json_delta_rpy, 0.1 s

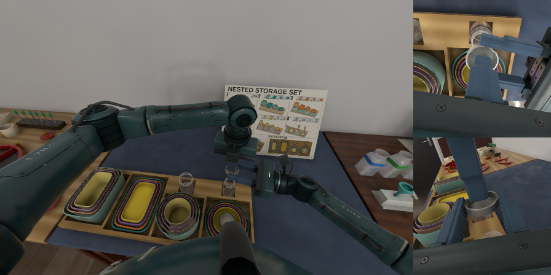R 439 -30 149, 18 98 -1, 98 -18 0, 40. L 438 -26 169, 2 -2 -100, -18 -98 2, 0. Base. Head 8 43. Camera 111 11 593, 72 10 -68, 14 -99 0

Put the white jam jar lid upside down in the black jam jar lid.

{"right": {"grip": 0.26}, "left": {"position": {"x": -0.3, "y": 0.5, "z": -0.3}}}
